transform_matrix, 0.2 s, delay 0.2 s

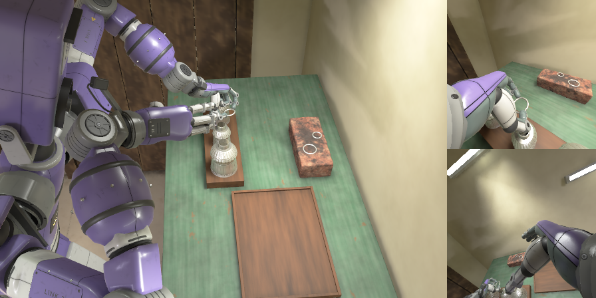R 359 90 491, 8 87 -49, 100 -7 4, 96, tips 15 -12 123, 21 106 124, 4 106 125, -13 107 122. L 430 473 137, 43 -26 -87, -53 -85 -1, 19, tips 17 -23 107, 17 -71 108, 6 -44 65, -10 -42 57. Base. Camera 495 -559 1060, -6 69 -72, 100 8 -1
right matrix: 0.002 0.997 0.077 0.359 0.492 -0.068 0.868 0.090 0.871 0.036 -0.491 0.491; gripper: 0.096; thumb: 0.015 -0.012 0.123; index: 0.021 0.106 0.124; middle: 0.004 0.106 0.125; ring: -0.013 0.107 0.122
left matrix: 0.732 -0.530 0.428 0.430 -0.463 -0.848 -0.258 0.473 0.500 -0.010 -0.866 0.137; gripper: 0.019; thumb: 0.017 -0.023 0.107; index: 0.017 -0.071 0.108; middle: 0.006 -0.044 0.065; ring: -0.010 -0.042 0.057
base: 0.000 0.000 0.000

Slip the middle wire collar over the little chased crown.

right matrix: 0.002 0.997 0.078 0.359 0.493 -0.069 0.867 0.090 0.870 0.037 -0.491 0.491
left matrix: 0.692 -0.604 0.395 0.385 -0.521 -0.797 -0.305 0.460 0.499 0.005 -0.867 0.134; gripper: 0.004; thumb: 0.017 -0.027 0.105; index: 0.018 -0.067 0.106
